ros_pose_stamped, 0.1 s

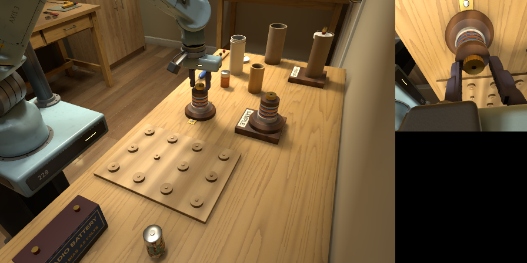R 468 329 103, 0 0 -100, 100 8 0, 37. Camera 785 -280 473, -35 69 -63, 90 44 -2
pose: {position: {x: 0.4678, y: 0.3293, z: 0.1029}, orientation: {x: 0.677, y: 0.736, z: 0.001, w: 0.000}}
gripper: {position: 0.0368}

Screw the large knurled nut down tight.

pose: {position: {x: 0.4697, y: 0.3215, z: 0.1029}, orientation: {x: 0.486, y: 0.874, z: 0.001, w: 0.000}}
